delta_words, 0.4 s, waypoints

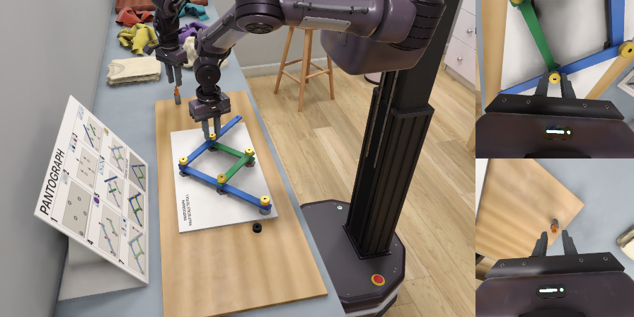R -243 657 1244, 0 100 0, -77 0 63, 29. L -100 687 958, -1 100 0, -89 -1 -47, 23. Base. Camera 1541, -2 63 77, 100 3 0

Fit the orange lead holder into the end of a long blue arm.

R right 0 L away 1 cw 46 close 23 B500500500
